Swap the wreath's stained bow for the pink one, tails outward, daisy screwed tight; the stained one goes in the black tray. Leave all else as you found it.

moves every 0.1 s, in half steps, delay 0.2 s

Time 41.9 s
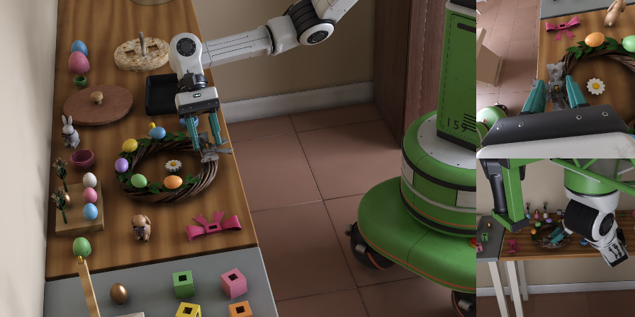C537 R469764617519569430403500474041e534726691

hold
hold
hold
hold
hold
hold
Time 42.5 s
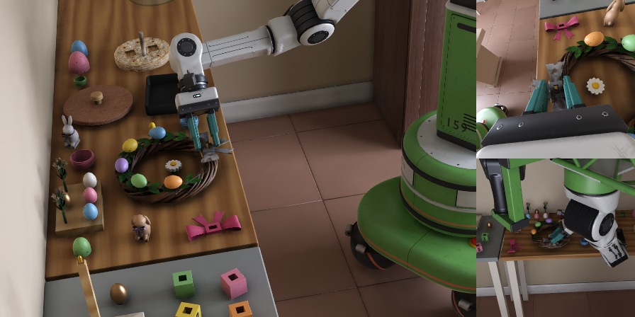C537 R468764617518569430403500475028e534726691

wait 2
R500496500
R500492500e501502496
R501480503e499502497
R499472504500502500500
R490466522500514500500
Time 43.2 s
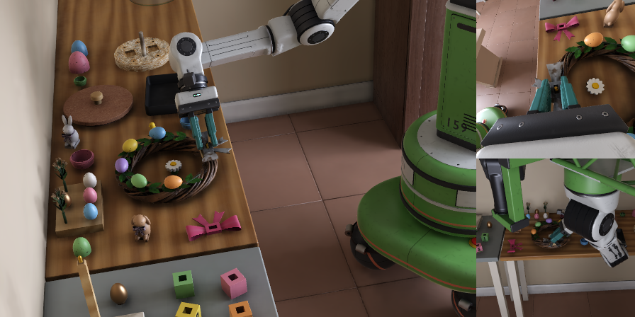C537 R468764617518569430403500475023e534726691

R482466541500528500500
R473474569503546499500e550522526
R463482591503560499500e567530523
R458490607500568500500e574532515
R456496613500572500500e573530506
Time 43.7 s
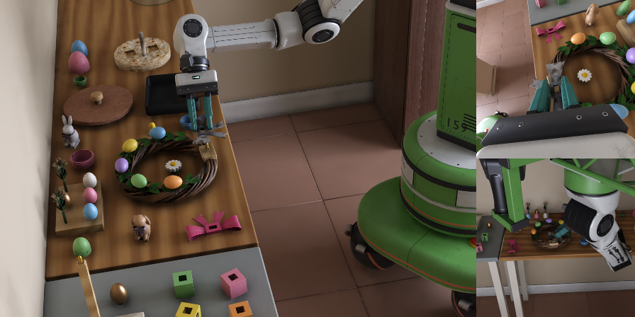C537 R465756626504569428400500495025e540728695

R456500617500574500500e565526503
R456504620502574501500e558518507
R458508621502574501500e550516500
R461512620500574500500
R462520622500574500500e532510499
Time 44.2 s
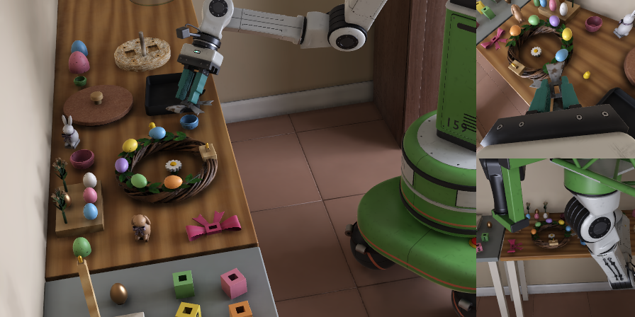C537 R455755654462569438415500553025e558735698

R462524622502572501500
R467524610502566501500e513500509
R473524595502558501500
R481518572502542501500
R488512543499526502500
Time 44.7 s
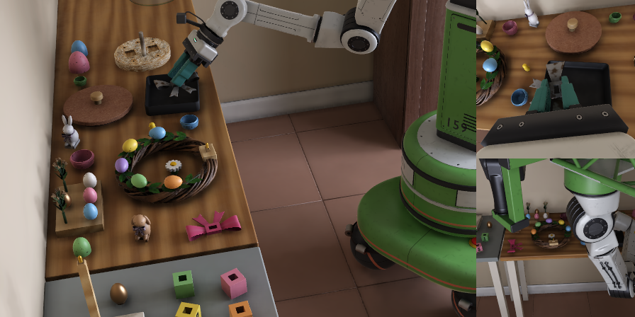C537 R445760686432569476467500594025e566738698

R495506518500512500500e499496504
R498502506e500496507
Re501498503
R499500497500500500500
hold
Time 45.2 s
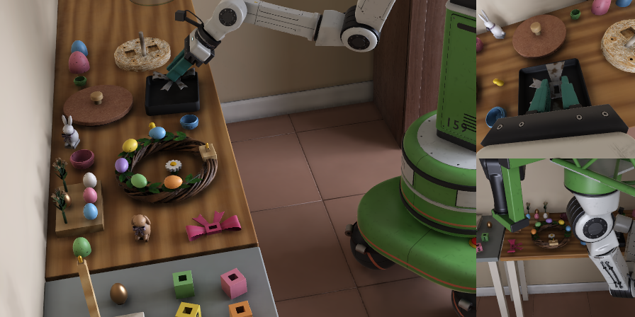C537 R441763700427569496495500600025e566737699

hold
hold
hold
R500508500
R497520501
R496534499499498502500
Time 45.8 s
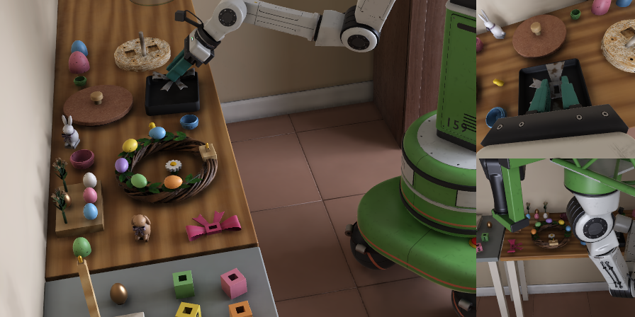C537 R441763700427569496495500600025e566737698

R493542500
R494538501
R497530501500498500500
R498518499
R500510500
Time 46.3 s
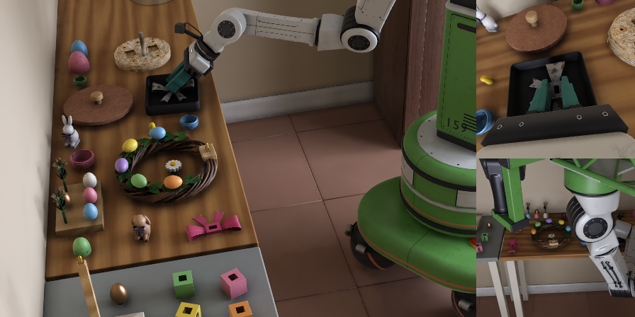C537 R440773700427568495494500600025e566737698

hold
hold
hold
R500500500500500500515
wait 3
R500500500
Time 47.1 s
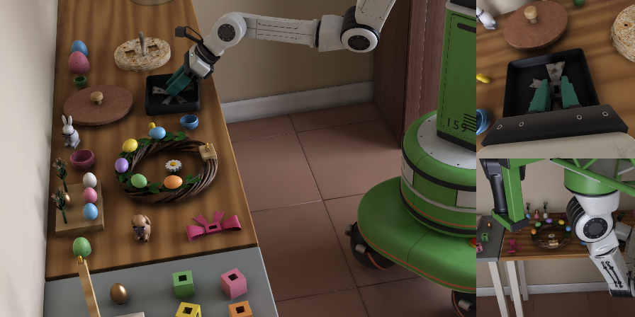C537 R439774700427568495493500600025e566737698

hold
hold
hold
R500490500
R501478498
R502464489506496499500e500500500
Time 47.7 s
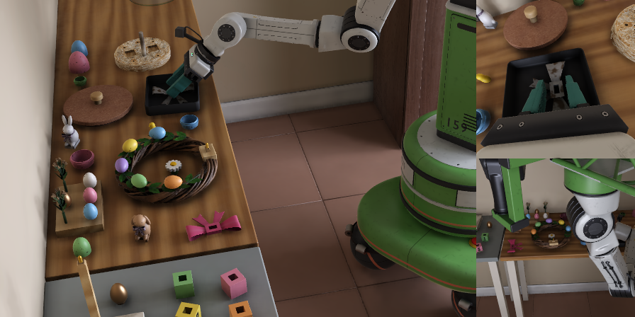C537 R439775700427568495493500600040e566737698

R504454476513488499500e499500502
R510452449526476498500e498498503
R515456426537464498500e496496507
R520464405547454495500e489492512
R522474392552446494500e478486519
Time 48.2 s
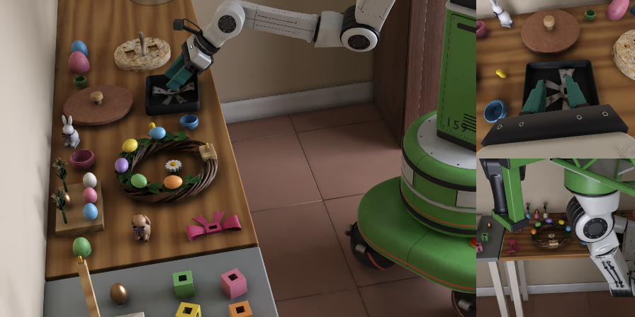C537 R441764692428570495480487597040e565737699

R524480384553442492500e462478525
R524482384553440489500e444468530
R524486384552438487500e425458527
R526490385549436487500e412452516
R527492383548436486500e404448503
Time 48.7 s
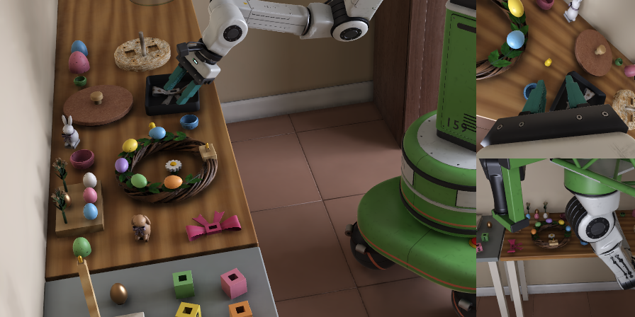C537 R446758666435576495440453564040e557732704

R527494383546434485500e396444486
R525498382543432483500e393442470
R527502383541430482500e397442453
R527506383538428482500e404442438
R527508383535428480500e414444424
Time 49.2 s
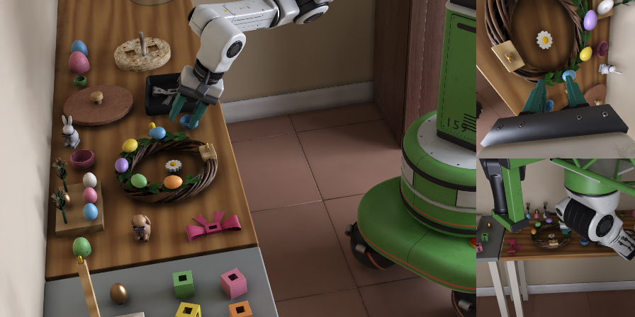C537 R453757634450586496414450494040e531718703

R529512385530426479500e425450411
R529514385528424480500e436454402
R529516385524424478500e449462392
R527518383523424477500e472480383
R528522386518424476500e486486380
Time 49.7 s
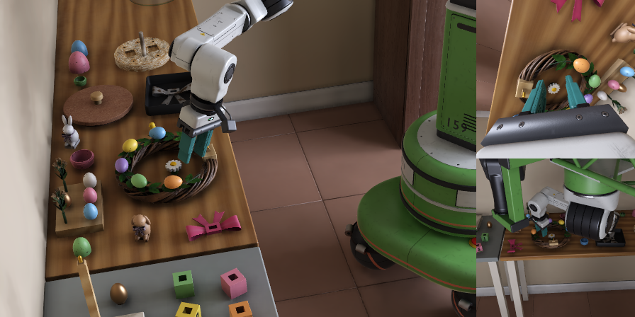C537 R460760603469595498436477426040e508703682

R531526388514424476500e492480379
R525526397509428479500e498476384
R522524409505436482500e509478393
R516518436503454485500
R509512461501472491500
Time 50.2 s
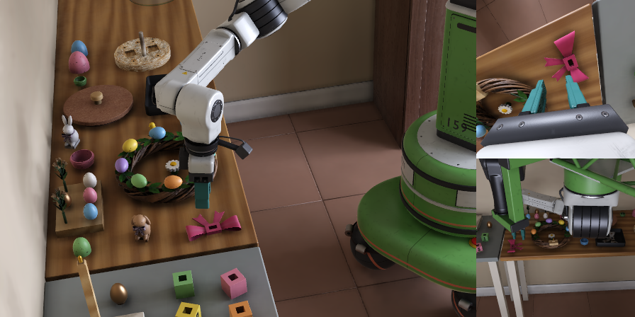C537 R468766570493600500503500400040e503697649

R502506482499486497500
hold
hold
hold
R502500501
